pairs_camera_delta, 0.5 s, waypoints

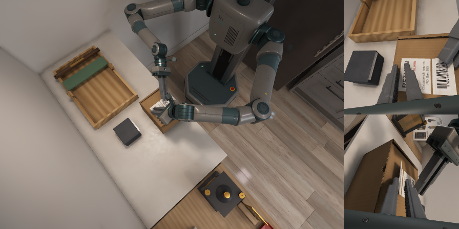R -44 -99 994, 10 99 12, -49 15 -86, 14. L -97 -19 970, -61 -4 79, 58 -71 41, 14. Base. Camera 1069, -1 -31 -95

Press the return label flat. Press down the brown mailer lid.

R: position x=-15 y=-67 z=+5 rotation rx=+0.1 ry=+0.1 rz=-0.1 grip=+1 | L: position x=+23 y=-20 z=+0 rotation rx=-0.1 ry=+0.2 rz=-0.1 grip=+1 | base forward=+0 left=+0 turn_left=+0.0
